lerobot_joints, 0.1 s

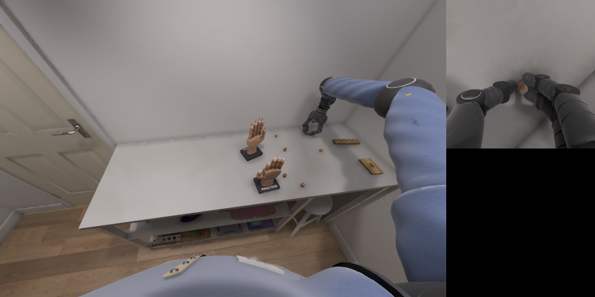R joints 90 33 -126 39 -65 27 59, 970 -598 875, 0 0 -100, 74 68 0, 8, tips 0 -16 177, 15 11 179, -15 16 178. Torso joints 794. Base. Camera 138 -5 1607, 66 3 -75, 4 -100 -1
{"j1.pos": 89.6, "j2.pos": 33.4, "j3.pos": -126.1, "j4.pos": 39.0, "j5.pos": -64.7, "j6.pos": 26.8, "j7.pos": 59.4, "grip.pos": 5, "thumb_x.pos": 0.0, "thumb_y.pos": -16.4, "thumb_z.pos": 177.4, "index_x.pos": 15.2, "index_y.pos": 11.3, "index_z.pos": 178.9, "middle_x.pos": -15.2, "middle_y.pos": 16.4, "middle_z.pos": 178.1, "t1.pos": 793.9, "forward.pos": 0.0, "left.pos": 0.0, "turn_left.pos": 0.0}

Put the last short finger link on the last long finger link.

{"j1.pos": 89.6, "j2.pos": 33.4, "j3.pos": -126.1, "j4.pos": 39.0, "j5.pos": -64.7, "j6.pos": 26.8, "j7.pos": 59.4, "grip.pos": 0, "thumb_x.pos": 0.0, "thumb_y.pos": -10.8, "thumb_z.pos": 175.4, "index_x.pos": 15.2, "index_y.pos": 9.5, "index_z.pos": 177.6, "middle_x.pos": -15.2, "middle_y.pos": 13.4, "middle_z.pos": 177.1, "t1.pos": 793.9, "forward.pos": 0.0, "left.pos": 0.0, "turn_left.pos": 0.0}
